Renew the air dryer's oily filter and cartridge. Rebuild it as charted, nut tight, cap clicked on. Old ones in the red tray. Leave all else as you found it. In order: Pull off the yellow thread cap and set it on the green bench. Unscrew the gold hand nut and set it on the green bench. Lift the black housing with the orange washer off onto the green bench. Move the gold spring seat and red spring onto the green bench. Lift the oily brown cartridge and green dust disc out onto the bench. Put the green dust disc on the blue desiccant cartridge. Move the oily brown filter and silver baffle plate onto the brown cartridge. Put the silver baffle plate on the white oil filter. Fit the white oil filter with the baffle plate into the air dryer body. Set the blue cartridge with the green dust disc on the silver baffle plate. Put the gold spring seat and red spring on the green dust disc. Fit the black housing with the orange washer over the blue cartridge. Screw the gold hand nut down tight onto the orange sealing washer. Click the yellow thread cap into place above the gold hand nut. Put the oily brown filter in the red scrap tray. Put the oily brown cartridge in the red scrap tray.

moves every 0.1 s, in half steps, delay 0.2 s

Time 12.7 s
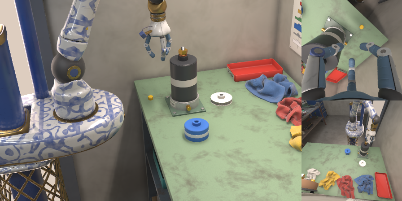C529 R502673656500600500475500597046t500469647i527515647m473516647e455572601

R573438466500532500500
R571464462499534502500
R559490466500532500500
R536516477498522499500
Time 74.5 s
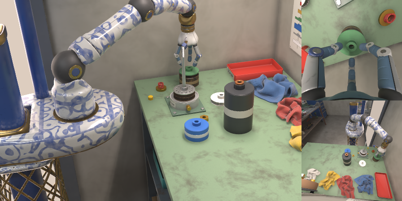C529 R531703693500600501427500569044t500467646i525514646m475515646e485617628

R501514498
R501514498m499500500
R500514500
R500514500
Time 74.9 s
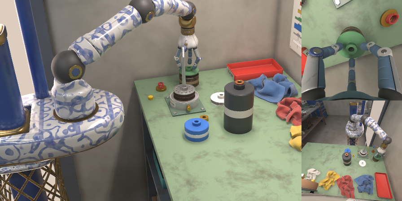C529 R531706693500600501427500569047t500468646i528516647m473516647e486618629

R500512500t500504500i496498500m504497500
R500508500t500510500i491495500m509495500
R500504500t500512500i489494500m511494500
Rt500512500i490494500m510495500
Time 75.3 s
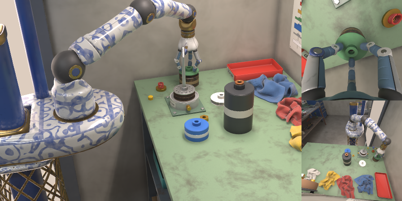C529 R531708693500600500427500569047t500468646i527516647m473515647e486620629

Rt500503499i495497498m505497498
Rt500506496i491495495m510494494
Rt500511494i486491491m516490490
Rt500508496i490494495m511493494
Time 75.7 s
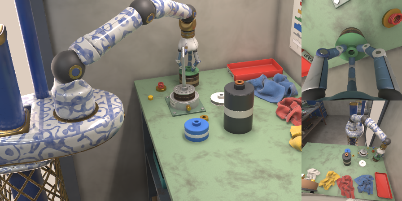C529 R531709693500600501427500569028t500478647i519511647m481511647e486620629

Ri491495496m510494495
R503488492i492496496
R510474483
R526472457
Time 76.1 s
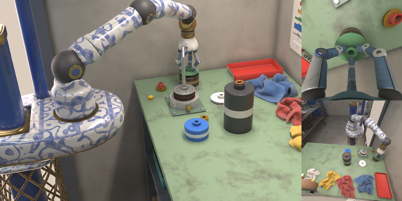C529 R531709692500600500427500569026t500478646i518510646m482510646e486620629

R540480428
R541486409
R537490401e521464434
R531492399497500500500e517466431
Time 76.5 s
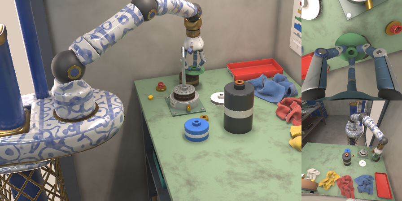C529 R536705684500600501427500569026t500478646i518510646m482510646e488615623

R523492399
R515488397i491494496m510493495
R509488395
R503488396
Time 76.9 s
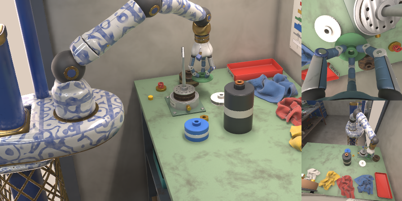C529 R543702659500600500427500569026t500478646i518510646m482510646e492606608

R497488397
R490488397
R483488397i492495496m509494495
R477488398i491495496m510494495
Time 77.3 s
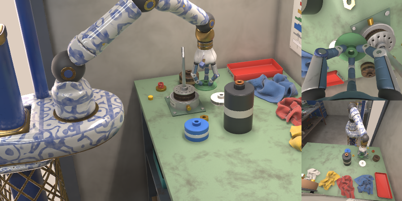C529 R543700636500600500427500569026t500478646i518510646m482510646e490596593

R475490398
R471492400i492495496m509494496
R466496404t500509496i490494495m511493494
R468502421t500508497i491495496m510493495
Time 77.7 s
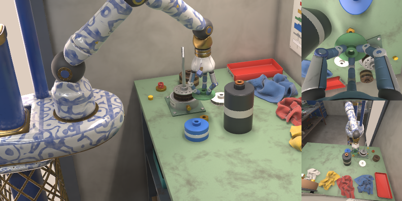C529 R538698614500600500427500569026t500478646i518510646m482510646e484588580

R476508441i492495496m509494496
R484508467
hold
hold
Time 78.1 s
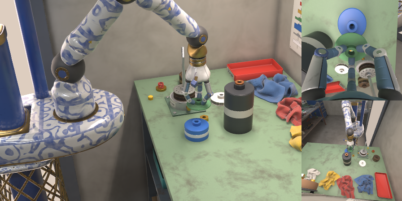C529 R532699599500600500427500569026t500478646i518510646m482510646e477582572

hold
R501500498
hold
hold
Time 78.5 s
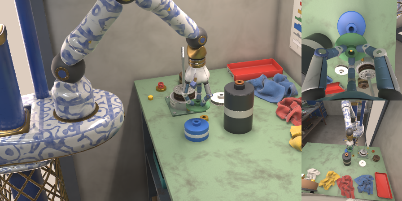C529 R532699598499600500427500569026t500478646i518510646m482510646e477582571

R501498498
hold
hold
R500500500
hold
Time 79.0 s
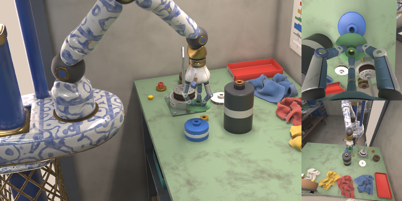C529 R532699598499600500427500569026t500478646i518510646m482510646e477582571

R499502494
R495504479
R490506466
R489512460
R490520463
R493528475
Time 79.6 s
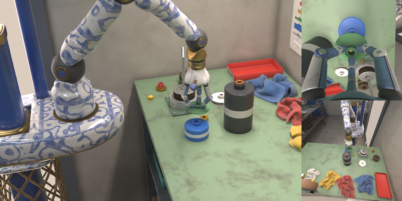C529 R531700594499600500427500569026t500478646i518510646m482510646e476582569

R495530487498500499500
R498528496
R500522500
hold
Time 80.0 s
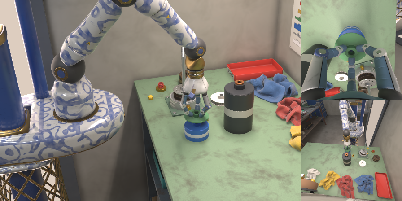C529 R529704588499600500427499569026t500478646i518510646m482510646e477583567

hold
hold
hold
hold
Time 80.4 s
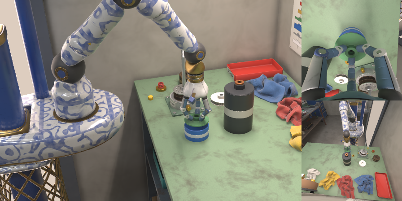C529 R529708588500600500427500569026t500478646i518510646m482510646e479584567

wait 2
R499498502
Ri493495497m509493496
hold
R500500500
hold
R500502500
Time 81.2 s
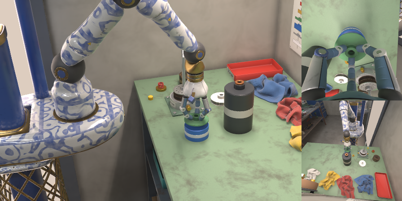C529 R529708588500600500427500569027t500478646i518510646m481510646e479584567

R501504498t500507497i494495497m508494496
R501504498t500503499i497498499m503497499
R498504499t500499500i501500500m499500500
Rt500499500i501501500m499501500
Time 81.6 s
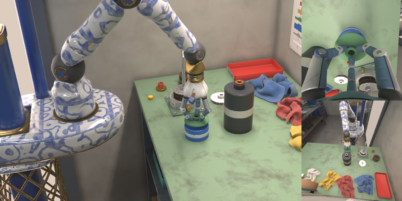C529 R529708588500600500427500569027t500478646i518510646m481510646e479585567

R500502500t500498500i502501500m499501500
Rt500498500i502501500m498501500
Rt500496500i505503500m495503500
Rt500494500i508505500m490506500
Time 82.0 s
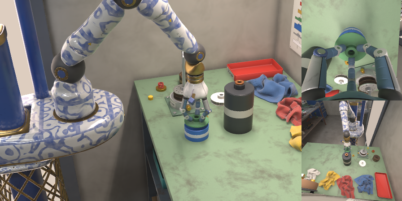C529 R529709588500600500427500569030t500476646i520511646m480511646e480585567

Rt500494500i510506500m489507500
Ri509506501m491506501
R500500500i507505501m493505501
R501480506503500502500
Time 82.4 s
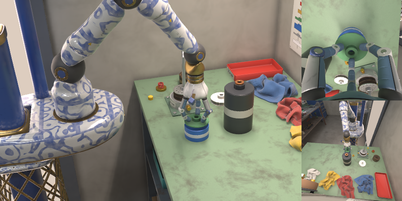C529 R529709588500600500427500569043t500470646i526514646m474515646e480585567

R504456515506500505500t500503500i498499500m502499500
R510450541509500509500t500497501i501500500m499500500
R512458573511500513500t500481502i513507501m487507501
R508478595512500514500t500466501i526515501m475514501
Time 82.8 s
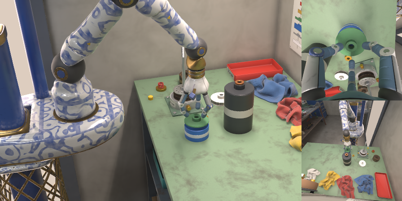C529 R530703590498600503427496569052t500469646i531518646m469518646e478584566

R501494604512500511500t500469499i525515500m475514500
R495504607510500510500
R491508609509500509500
R490512606509500509500
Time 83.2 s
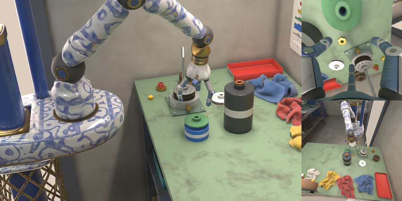C529 R531699611489599511428484568108t500437647i553531648m447531648e482587570

R490512603511500508500t500499500
R493510586511500508500i501500500
R493508561510500507500
R496506534506500505500
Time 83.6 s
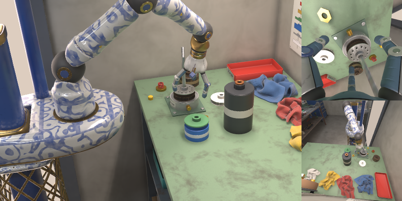C529 R528701634482597517429475566117t500433646i557534647m442533647e489593579

hold
hold
hold
R501518498
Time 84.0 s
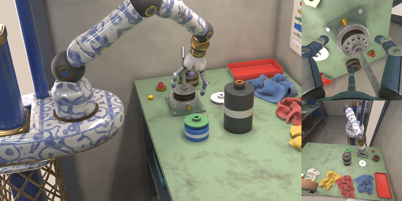C529 R528702641479596520430471566118t500433646i558533647m442533647e492597582

R502536497
R502544497
R500544497
R498542499
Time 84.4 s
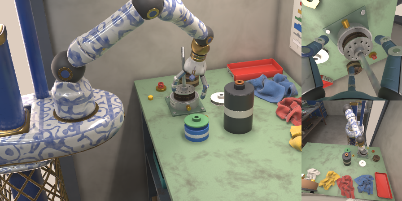C529 R528708640479596520430471565118t500433646i558533647m442533647e493599582

R500538500t500504500i498499500m502499500
R500524500t500509500i493496500m507497500
R500510500t500512500i490494500m510495500
Ri490494500m510495500
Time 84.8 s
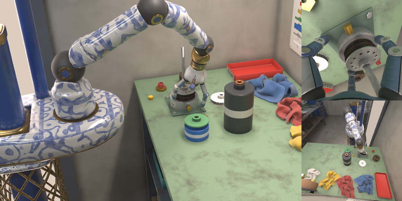C529 R528716640479596520430471565115t500435646i557533647m443533647e496604583

R499500502t500506500i490494500m510494500
Rt500504500i500500501m499501500
R497500500t500504500i501501500
Rt500506500m498502500
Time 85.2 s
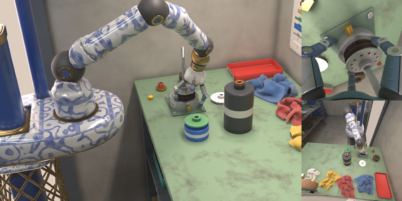C529 R528717640479596520430471565097t500446646i551528646m450528647e497605583

Rt500496500i495498500m506497500
R499500502t500498500i491496500m510495500
Rm510495500
Rt500504500i489495500m512494500
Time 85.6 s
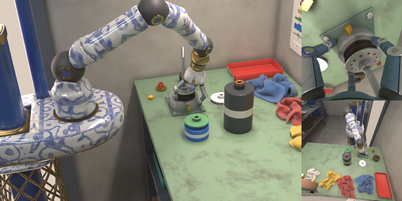C529 R527717640479596520430471566096t500448647i551528647m449529647e497605583

hold
Rt500503500
hold
hold
hold
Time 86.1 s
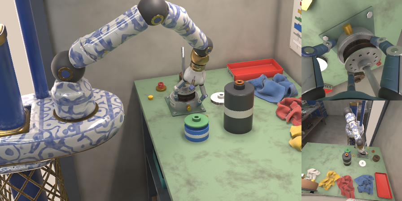C529 R527717641479596520430471565092t500450646i550526647m450526647e497604583

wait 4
R500478500
R500454500
R498428499
R500410500
R500402500
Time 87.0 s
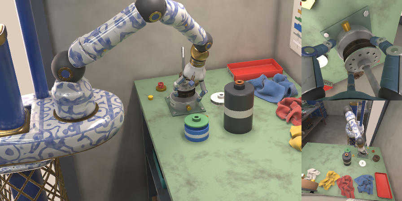C529 R527710641479596520430471566092t500450646i550526647m450525647e495602582

R500402500
R501402498
R500402500
R500402500
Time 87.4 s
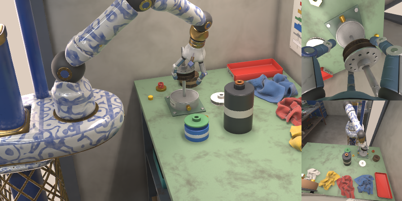C529 R527690641480596520430471566092t500450646i550526647m450525647e487592580

R500402500
R498414499
R498426499
R501436498
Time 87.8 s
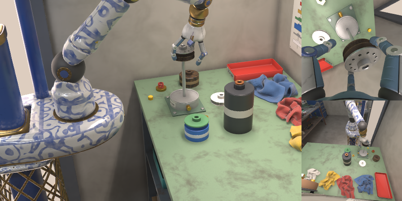C529 R527669641480596520430471566092t500450646i550526647m450525647e480584580

R502446501
R502462518
R502480538
R507500566
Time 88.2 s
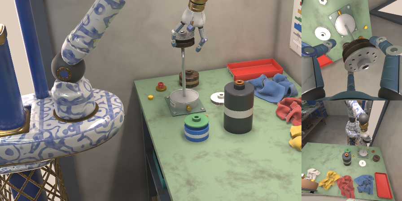C529 R527657641479596520430471566091t500450646i550525647m450524647e476581580

R509518587
R510536596
R508550592
R508562585
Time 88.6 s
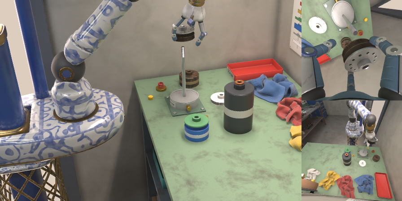C529 R529657654479596520430471566091t500450646i550525647m450524647e481586588

R507570579
R508578575
R508582567
R509584563
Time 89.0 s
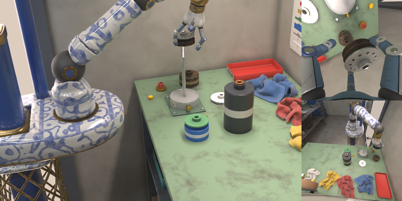C529 R530672675479596519430471566091t500450646i550525647m450524647e489598601

R509584563
R508582560
R508574557
R509556549
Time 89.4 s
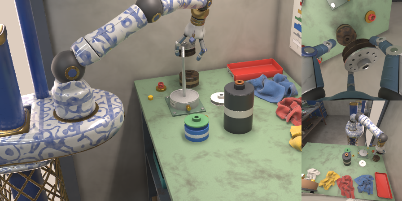C529 R532690688479596519430471566091t500450646i550525647m450524647e493613614

R509538539
R505520521
hold
hold
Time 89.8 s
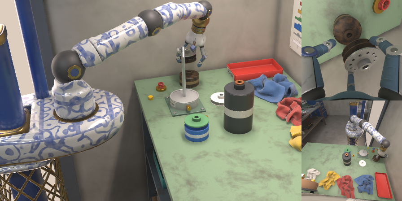C529 R534701698479596519430471566091t500450646i550525647m450524647e492630626

R500498500502500501500
R500498500
hold
hold
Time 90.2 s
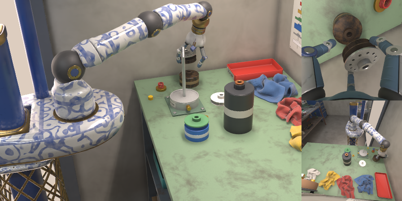C529 R534702699479596520430471565091t500450646i550525647m450524647e492632627

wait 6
R503502485
R506506467
R509508457
R508514459
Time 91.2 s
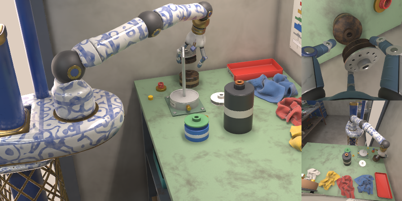C529 R534702698479596520430471565091t500450646i550525647m450524647e492631626

R504522471
R502528484
R502528494
R501524498i490498500m511498499
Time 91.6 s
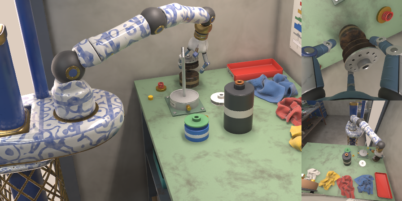C529 R535705690479596520430471565091t500450646i550525647m450524647e496626618

R500514500t500496500i494500500m506500500
R498506499t500488500i502505500m498505500
Rt500484500i507508500m492509500
R500500500t500487500i508509500m491509500
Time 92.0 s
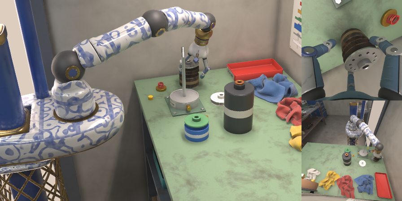C529 R536711689478596520430470565092t500450646i550525647m451524647e496628618

Rm493507500
Ri503502500m497503500
hold
hold
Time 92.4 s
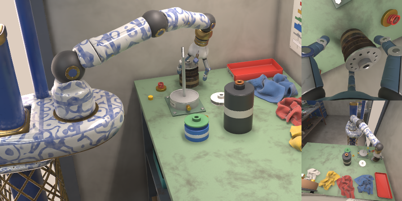C529 R536711689479596520430471565117t500434647i558533647m442533647e496628618

R500470500m500499500
R498442499498500499500i499500500
R493438503496500495500
R487446511490500490500t500504500i498499500m501500500
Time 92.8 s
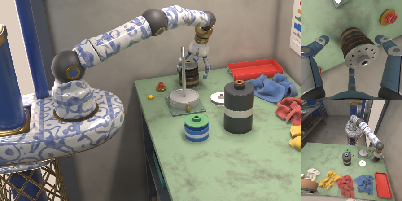C529 R536707689479596520430471565118t500433647i559534647m442534647e496627618

R482452519483500483500t500509500i494496500m506497500
R476454522478500476500t500511500i490494500m509495500
R479466519478500476500t500509500i490494500m509495500
R486478512482500480500i490494500m509495500
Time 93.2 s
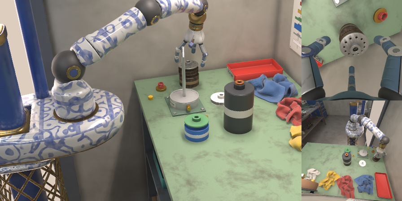C529 R533696691488599511428484568110t500439647i555532647m444532647e491618621

R494490505490500490500t500504500i490494500m509495500
R499496502495500497500t500504500i490494500m510494500
R500500500t500506500i490494500m510494500
Rt500507500i489494500m510494500
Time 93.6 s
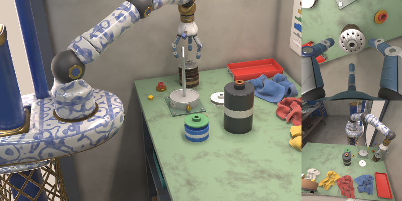C529 R531692693500600501427499569090t500446647i544525647m454527647e484613627

Rt500509500i489494500m510494500
Rt500512500i495497500m510494500
Rt500512500i495497500m505497500
Rt500505500i498499499m502499499
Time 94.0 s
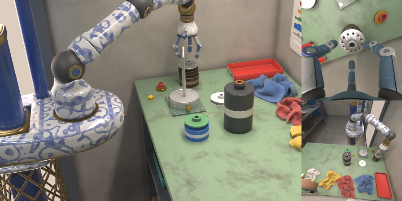C529 R531692693500600500427500569063t500455647i531518647m467519647e484614628

R500504500t500503499i492496498m507496498
R499512502t500502500i499499500m502499500
R499516502t500503500i498499500m503499500
R498518499t500508499i493496498m507496498
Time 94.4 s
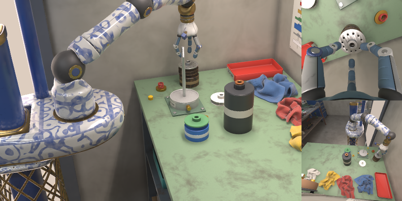C529 R531692693500600500427500569051t500463647i527516646m471516646e484614628

R498518499t500503500i502501500m499501500
R500518500
R500518500
R500518500
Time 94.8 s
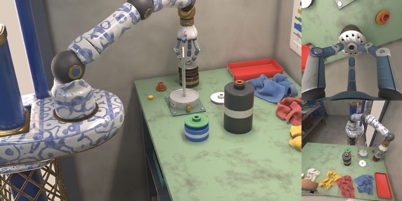C529 R530696693500600500427500569039t500470646i523513645m477513645e485615628

R500516500
R500516500
R500514500t500505500i496498500m504497500
R500510500t500511500i491495500m509494500
